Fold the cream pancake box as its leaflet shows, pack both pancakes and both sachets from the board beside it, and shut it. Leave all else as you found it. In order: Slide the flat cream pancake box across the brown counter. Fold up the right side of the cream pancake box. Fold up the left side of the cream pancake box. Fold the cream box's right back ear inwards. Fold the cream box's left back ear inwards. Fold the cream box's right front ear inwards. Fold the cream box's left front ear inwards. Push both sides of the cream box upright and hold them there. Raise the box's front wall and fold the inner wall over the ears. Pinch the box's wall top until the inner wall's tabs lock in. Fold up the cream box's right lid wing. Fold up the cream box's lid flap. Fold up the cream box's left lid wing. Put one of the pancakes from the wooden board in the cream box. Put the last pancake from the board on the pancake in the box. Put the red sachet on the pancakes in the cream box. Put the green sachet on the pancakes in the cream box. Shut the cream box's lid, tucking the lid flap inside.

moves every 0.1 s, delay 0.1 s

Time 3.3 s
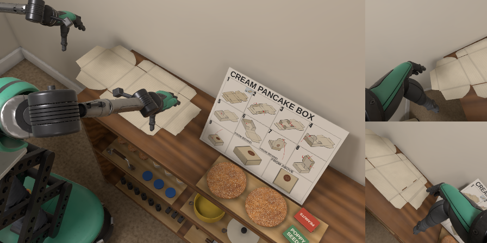C556 R476758432499600500542500591096t515488623i521606624m504606625r487607622l472604602e432654358 L395742506499600499459499409096t515512623i521394624m504394625r487393622l472396602e304708507

hold
B499498499
B498494498
B495489495
B493483493
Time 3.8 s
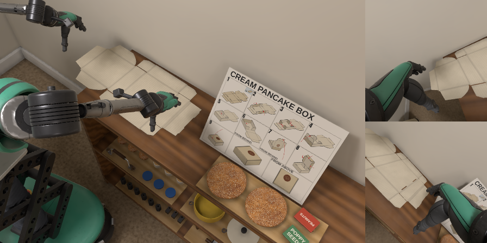C556 R478758429499600500542500591096t515488623i521606624m504606625r487607622l472604602e433654355 L398742504500600499458499409096t515512623i521394624m504394625r487393622l472396602e307708505

B490478490
B488473488
B486468486
B484464485
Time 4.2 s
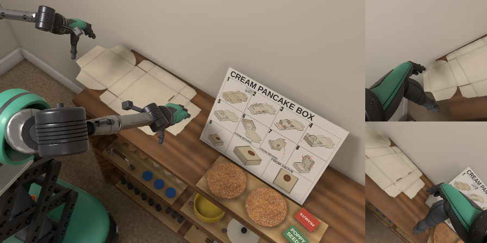C556 R487758414499600500545500589096t515488623i521606624m504606625r487607622l472604602e440654342 L409742492500600499455499411096t515512623i521394624m504394625r487393622l472396602e318708496

B483461483
B482458482
B481456481
B479455481
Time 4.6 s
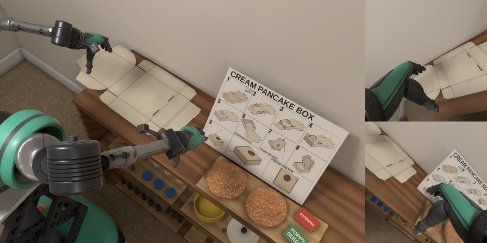C556 R501758391499600500550500587096t515488623i521606624m504606625r487607622l472604602e449654322 L427742473499600499450499413096t515512623i521394624m504394625r487393622l472396602e336708482

B479455481
B480455480
B481456480
B481457482
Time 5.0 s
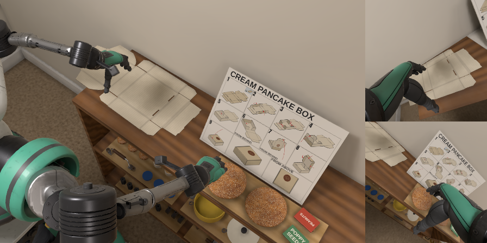C556 R514758365499600500555500583096t515488623i521606624m504606625r487607622l472604602e458654299 L445742451499600500445499416096t515512623i521394624m504394625r487393622l472396602e355708466

B482460483
R499499500 B483463484
B485467485
B487471488
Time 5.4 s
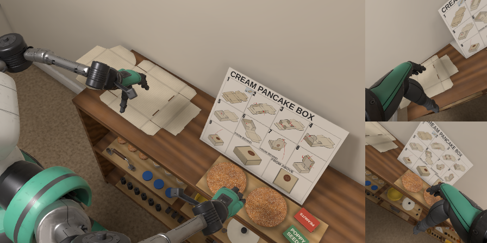C556 R523758342499600501559500581096t515488623i521606624m504606625r487607622l472604602e465654279 L459742432499600500441499419096t515512623i521394624m504394625r487393622l472396602e370708451

B490475490
B492480492
B494487494
B497493496
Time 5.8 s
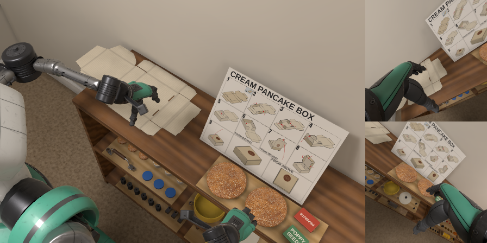C556 R528758330499600501561500579096t515488623i521606624m504606625r487607622l472604602e468654269 L466742422499600500439499421096t515512623i521394624m504394625r487393622l472396602e377708443

hold
hold
hold
hold
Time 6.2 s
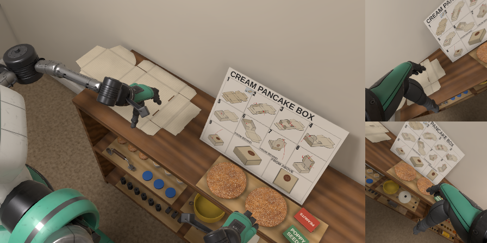C556 R528758330499600500561500579096t515488623i521606624m504606625r487607622l472604602e468654268 L466742422499600500439499421096t515512623i521394624m504394625r487393622l472396602e378708442

hold
Rt502501500i500501499
Rt527518502i501506497m500506499r500502499
Rt554548492i503523488m500519496r499511496l498503498
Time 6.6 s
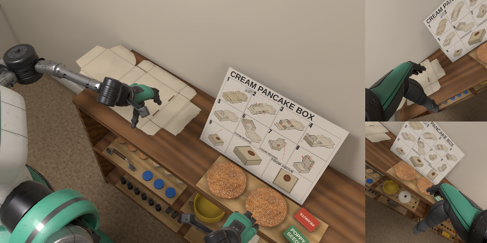C556 R528758330499600500561500579096t523492624i521607623m504608625r487607621l472604602e468654268 L467742421499600500439499421096t515512623i521394624m504394625r487393622l472396602e378708442

Rt555575473i504530481m500533488r497525488l495508495
Rt523587456i504526480m500533484r496528484l491514489
Rt488570459m501521486l491514487
Rm501510491r498510491
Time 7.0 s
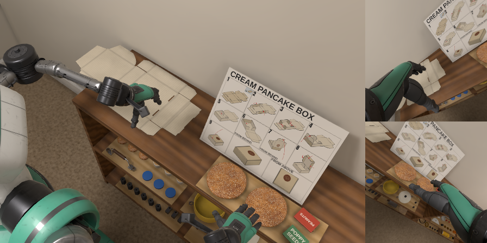C556 R528758330499600500561500579040t574588583i526639602m504646610r484637606l464617593e468654268 L467742421499600500439499421096t515512623i521394624m504394625r487393622l472396602e378708442

Rt490512493i501501499m500505494r499506495
Rt496499504i501494506m500487510r500498502
Rt493491512i502485513m500431519r502458520l501486509
Rt484486516i503481514m501396487r506409504l508444511
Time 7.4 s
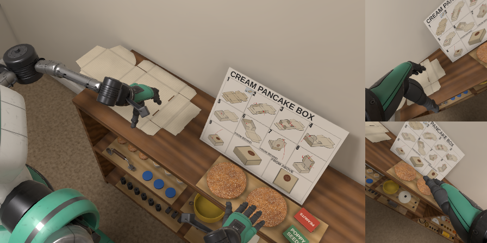C556 R528758330499600500561500579017t559597582i527634607m504624622r484628612l462615594e468654268 L467742421499600500439499421096t515512623i521394624m504394625r487393622l472396602e378708442

Rt475481515i502480513m501415449r507407457l515421482
Rt477488506i501485508m501463443r504445441l513441453
Rt484495502l510478458
Rt493494496i499495502
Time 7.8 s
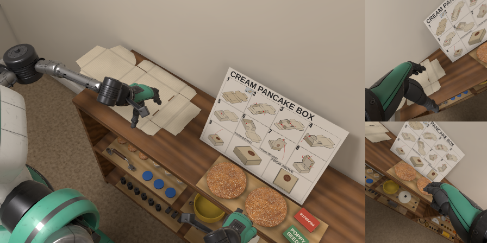C556 R528758330499600500561500579000t531585597i529612620m505540567r490536565l478536561e468654268 L467742421499600500439499421096t515512623i521394624m504394625r487393622l472396602e378708442

Rt502496497m500500497r500501494l501501494
Rt501498499r500501495l500501496 L499503507
Rt500497499r500500498l500500498 L499512524
Rr500501499l500500499 L498520539
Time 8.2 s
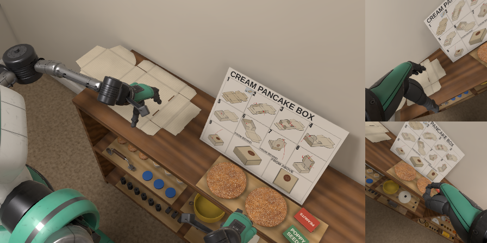C556 R528758330499600500561500579000t533580594i529610621m505540564r490537559l478537555e468654268 L466744426499600500439499421096t515512623i521394624m504394625r487393622l472396602e376709443

L497523545500501500500
L497523546
L497523545
L497523544e485506504
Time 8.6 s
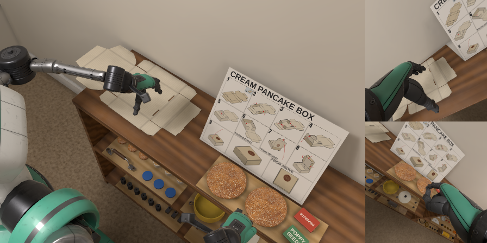C556 R528758330499600500561500579000t533578594i529610621m505540564r490538559l478537555e468654268 L466754445499600499438499421096t515512623i521394624m504394625r487393622l472396602e368714446

L497523544501501499500e487505503
L498522544e490506502
L497522544e494507500
L497523544e497508499
